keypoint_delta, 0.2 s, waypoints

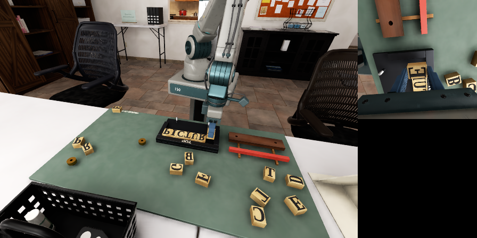R 130 391 484, 0 100 0, -24 0 -97, 41. Base. Camera 476, 1 57 82, 100 -1 0

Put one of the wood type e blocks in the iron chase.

R500501500498500490502500509 B500500500
